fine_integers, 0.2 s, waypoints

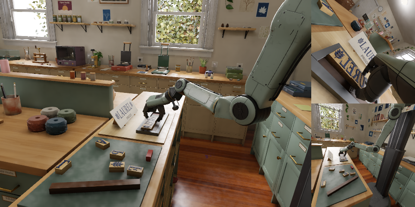R 551 -383 900, 16 -34 -93, 99 1 17, 29, tips 18 22 148, 20 86 150, 8 54 76, -14 52 67. Base. Camera 331 595 1305, 20 -93 -31, -97 -22 4
55131,-38250,89951,19760,19391,-1768,2864,1827,2225,14842,1973,8613,14975,828,5384,7609,-1390,5151,6748,0,0,0

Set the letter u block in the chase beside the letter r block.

55132,-38259,89838,19767,19398,-1767,1399,1927,3025,14742,2073,7813,14875,828,5386,7600,-1384,5065,6804,0,0,2
